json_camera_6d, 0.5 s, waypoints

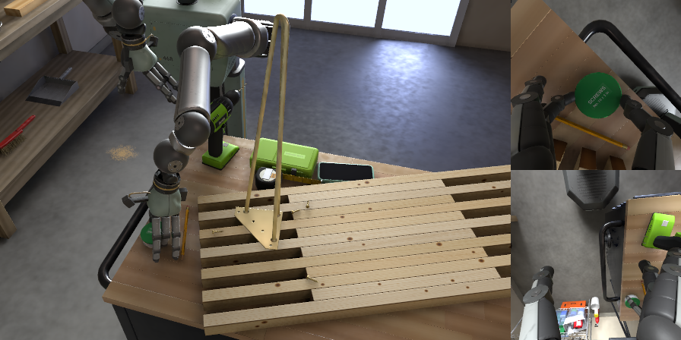R -305 -213 1268, 1 73 69, 96 19 -22, 126, tips 0 -76 145, 23 100 131, 0 74 147, -23 100 131. L -241 151 1127, -25 78 58, -39 -63 67, 65, tips 0 45 145, 23 -79 145, 0 -37 146, -23 -82 144. Camera 906, -1 -73 -69
{"right": {"position": [-0.305, -0.213, 1.268], "rotation": [0.286, -0.661, 0.693, 0.958, 0.186, -0.217], "gripper": 0.126, "thumb": [0.000, -0.076, 0.145], "index": [0.023, 0.100, 0.131], "middle": [0.000, 0.074, 0.147], "ring": [-0.023, 0.100, 0.131]}, "left": {"position": [-0.241, 0.151, 1.127], "rotation": [-0.885, 0.057, -0.462, -0.392, -0.628, 0.672], "gripper": 0.065, "thumb": [0.000, 0.045, 0.145], "index": [0.023, -0.079, 0.145], "middle": [0.000, -0.037, 0.146], "ring": [-0.023, -0.082, 0.144]}}

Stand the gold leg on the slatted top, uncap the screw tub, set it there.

{"right": {"position": [-0.302, -0.211, 1.264], "rotation": [0.204, -0.681, 0.703, 0.976, 0.082, -0.204], "gripper": 0.126, "thumb": [0.000, -0.074, 0.145], "index": [0.023, 0.102, 0.130], "middle": [0.000, 0.072, 0.147], "ring": [-0.023, 0.102, 0.130]}, "left": {"position": [-0.238, 0.112, 1.089], "rotation": [-0.865, 0.088, -0.494, -0.438, -0.614, 0.657], "gripper": 0.050, "thumb": [0.000, 0.028, 0.143], "index": [0.023, -0.080, 0.144], "middle": [0.000, -0.013, 0.141], "ring": [-0.023, -0.083, 0.143]}}
